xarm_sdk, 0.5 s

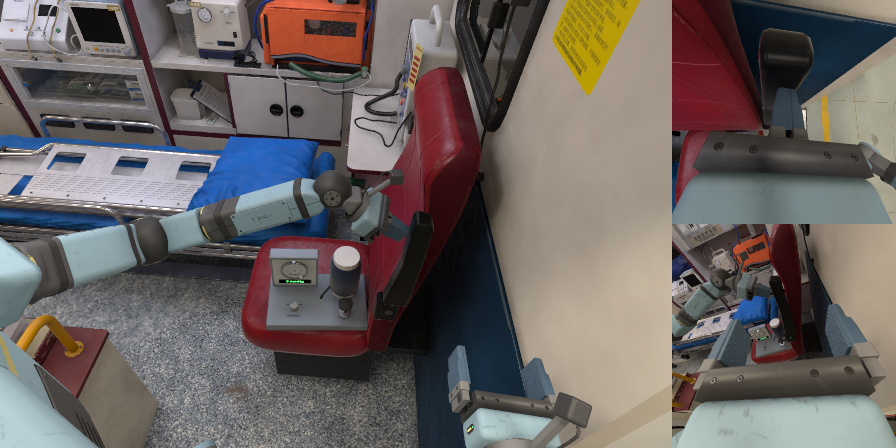R 566 -171 678, 71 70 -7, 69 -71 -12, 94. L 736 139 554, 53 -65 -53, -77 -63 0, 0. Camera 239 -200 1205, 46 50 -73, 76 -65 3
right.set_servo_cartesian([566.2, -171.2, 677.8, -120.3, -82.0, -15.4])
right.set_gripper_position(850)
left.set_servo_cartesian([736.0, 139.2, 554.0, 179.9, -57.7, -50.6])
left.set_gripper_position(0)

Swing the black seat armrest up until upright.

right.set_servo_cartesian([566.7, -171.7, 677.4, -120.1, -81.9, -15.5])
left.set_servo_cartesian([744.2, 128.1, 550.8, 179.7, -57.8, -50.5])
left.set_gripper_position(3)
